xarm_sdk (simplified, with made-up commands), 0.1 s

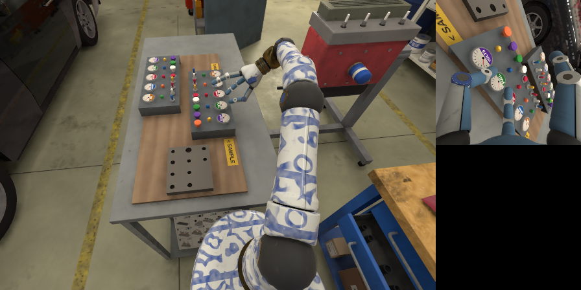R 652 8 1016, -6 77 -63, 84 38 38, 79, tips 0 -30 147, 71 41 146, -26 15 147. Base. Camera 14 140 1542, 60 -9 -80, -14 -99 0
arm.set_servo_cartesian([652.1, 7.8, 1015.9, 148.9, -42.2, 136.2])
arm.set_gripper_position(471)
arm.move_thumb(0.0, -30.2, 146.8)
arm.move_index(71.1, 41.2, 146.4)
arm.move_middle(-25.7, 15.0, 146.6)
base.move(0.0, 0.0, 0.0)

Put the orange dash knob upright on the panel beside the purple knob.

arm.set_servo_cartesian([649.9, -1.9, 1012.7, 148.9, -42.2, 136.2])
arm.set_gripper_position(469)
arm.move_thumb(0.0, -30.6, 146.7)
arm.move_index(71.2, 41.5, 146.4)
arm.move_middle(-26.4, 15.6, 146.5)
